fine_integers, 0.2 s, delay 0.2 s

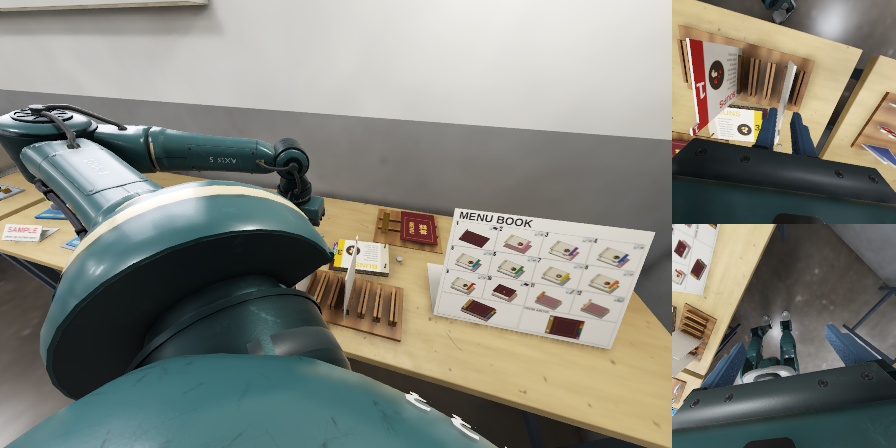R 374 -182 457, 0 0 -100, 0 -100 0, 110. L 205 451 219, 0 -1 -100, -69 72 -1, 20. Base. Head 59 40. Camera 73 72 602, 40 65 -64, 86 -52 0
37449,-18185,45738,-31412,4,-10,11000,20501,45105,21915,11682,-29134,123,1978,0,0,0,10260,7004

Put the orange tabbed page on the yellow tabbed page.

37461,-18174,45750,-31414,4,-6,11000,20586,45163,18113,11682,-29134,123,1478,-16,8,3,10245,7001
